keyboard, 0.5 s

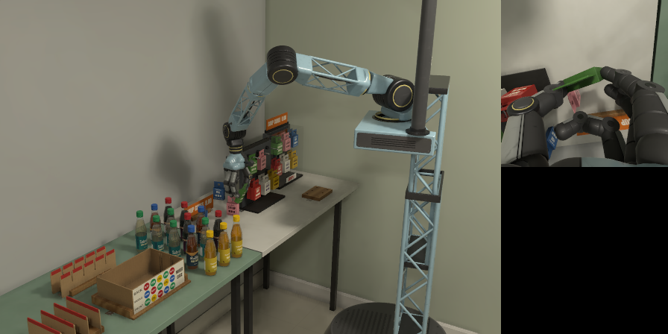R -52 947 2529, 7 100 -6, -72 0 -69, 58, tips 0 -37 177, 30 33 179, 0 45 178, -30 -26 119. Base. Camera 1901, 0 31 95, 100 0 0

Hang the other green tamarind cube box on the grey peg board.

> d22 r10 w2 k10 e16 j6 x15
